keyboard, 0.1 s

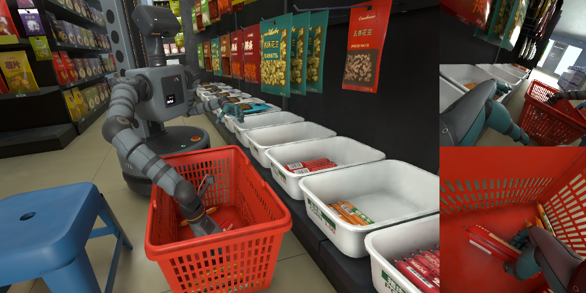R -79 555 556, -22 90 37, 77 39 -50, 37, tips 16 22 124, 21 74 125, 4 74 125, -12 73 122, -28 71 109. L 9 293 1029, -36 42 -83, -83 26 49, 96, tips 15 12 123, 21 -106 124, 4 -106 125, -13 -107 122, -28 -104 102. Camera 591, -3 38 92, 100 9 0

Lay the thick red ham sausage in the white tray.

R> r7 x15
